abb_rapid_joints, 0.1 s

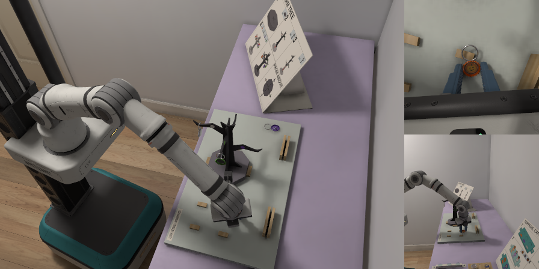R joints 6 54 72 19 61 41, 710 -5 812, -6 29 -96, 84 53 10, 29. Torso joints 442. Base. Camera 947 -516 1915, -33 53 -78, 88 47 -6
MoveAbsJ [5.9,54.4,71.9,18.5,60.6,41.0], vmax, fine, tool0;
g_MoveTo 29.4;
Set_torso [441.8];
Set_base [0.0,0.0,0.0];

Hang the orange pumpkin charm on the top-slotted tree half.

MoveAbsJ [6.1,53.3,71.6,18.2,62.1,40.8], vmax, fine, tool0;
g_MoveTo 19.6;
Set_base [0.1,0.0,0.0];
